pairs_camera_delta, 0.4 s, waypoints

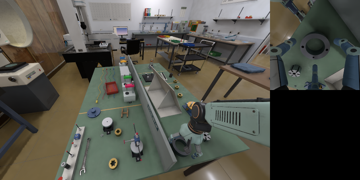R 256 280 477, 0 79 62, -39 -57 72, 112, tips 0 -64 147, 56 32 147, -55 32 147. Base. Camera 571, 0 -79 -62

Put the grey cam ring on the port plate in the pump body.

position x=+0 y=+24 z=+20 rotation rx=+0.0 ry=+0.4 rz=+0.4 grip=+1 thumb thumb_x=+0 thumb_y=+0 thumb_z=+0 index index_x=+0 index_y=+0 index_z=+0 middle middle_x=+0 middle_y=+0 middle_z=+0 | base forward=+0 left=+0 turn_left=+0.0
